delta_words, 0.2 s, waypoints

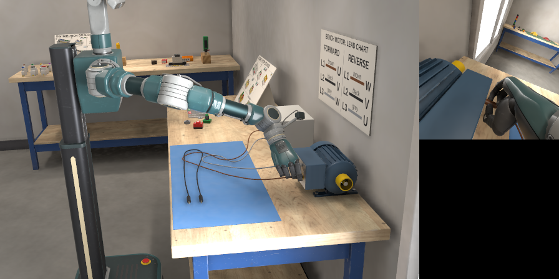R 262 618 1349, 34 94 1, 8 -1 -100, 0, tips 16 36 105, 18 57 108, 7 45 63, -10 44 55, -22 42 51. Base. Camera 1502, -1 33 94, 100 4 0

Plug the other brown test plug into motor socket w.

R right 8 up 2 away 6 ccw 1t503518489i505481488m500501499r500499501l500500500 B500500500
